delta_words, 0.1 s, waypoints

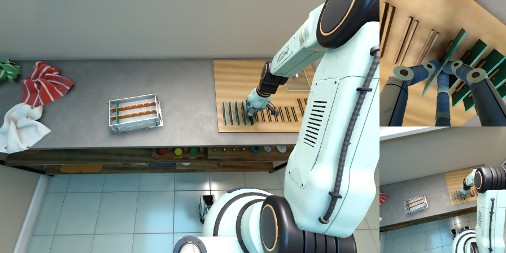R 290 701 414, 0 100 -1, -100 0 0, 4, tips 0 -12 147, 6 4 148, -8 5 147. Base. Camera 739, 0 90 43, 100 0 0

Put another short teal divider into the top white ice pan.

R up 12 open 32t500531479i467481467m534480468 B500500500
